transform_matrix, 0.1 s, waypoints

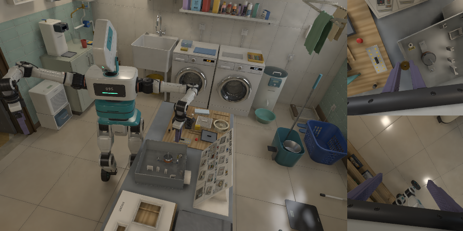R 450 -409 269, 0 0 -100, -82 -58 0, 128. L 359 464 135, 0 0 -100, 93 -38 0, 24. Base. Camera 1364 372 1105, -79 4 -61, 0 100 7
right matrix: 0.579 -0.816 0.001 0.450 -0.816 -0.579 -0.004 -0.409 0.004 0.001 -1.000 0.269; gripper: 0.128
left matrix: 0.378 0.926 -0.001 0.359 0.926 -0.378 -0.002 0.464 -0.002 0.000 -1.000 0.135; gripper: 0.024
base: 0.000 0.000 0.000

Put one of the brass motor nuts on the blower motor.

right matrix: 0.587 -0.810 0.003 0.450 -0.810 -0.587 0.000 -0.410 0.002 -0.002 -1.000 0.269
left matrix: 0.240 0.971 0.000 0.375 0.971 -0.240 -0.002 0.465 -0.002 0.000 -1.000 0.133; gripper: 0.001
